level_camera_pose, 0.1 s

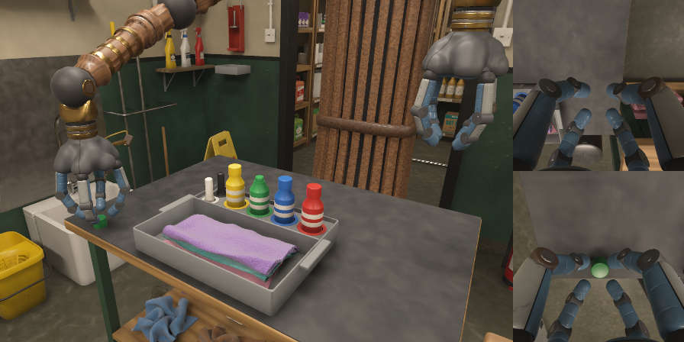R -371 389 727, 0 100 0, 19 0 -98, 43, tips 0 -31 179, 31 1 179, 0 31 179, -31 0 179. L 354 179 626, 0 100 0, 98 0 19, 40, tips 0 30 179, 30 0 179, 0 -30 178, -30 0 179. Base. Camera 428, 0 37 93, 100 0 0
R407597432500600500519500402043t500500500i500500500m500500500r500500500 L588545407500600500598500519040t500500500i500500500m500500500r500500500 B500500500

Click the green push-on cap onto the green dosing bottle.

R407600431500600500519500402042t500499500
